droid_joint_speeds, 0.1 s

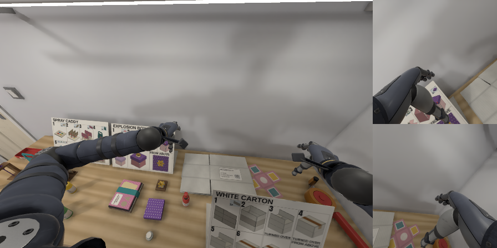R joints 35 71 -40 131 21 -72 78, 530 -320 1153, 41 0 -91, 87 -31 39, 96, tips 15 -12 123, 21 106 124, 4 106 125, -13 107 122, -28 104 102. L joints 54 55 -60 133 23 -82 69, 518 190 1138, 31 0 -95, -95 0 -31, 96, tips 15 12 123, 21 -106 124, 4 -106 125, -13 -107 122, -28 -104 102. Torso joints 841. Base. Camera 131 24 1564, 75 21 -63, 27 -96 0

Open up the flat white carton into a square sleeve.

[-0.05, 0.07, 0.01, 0.05, -0.01, 0.03, 0.06, 0.00, 0.000, 0.000, 0.000, 0.000, 0.000, 0.000, 0.000, 0.000, 0.000, 0.000, 0.000, 0.000, 0.000, 0.000, 0.000, 0.00, 0.00, 0.00, 0.04, -0.01, -0.03, 0.01, 0.00, 0.000, 0.000, 0.000, 0.000, 0.000, 0.000, 0.000, 0.000, 0.000, 0.000, 0.000, 0.000, 0.000, 0.000, 0.000, 0.000, 0.000, 0.000, 0.24]
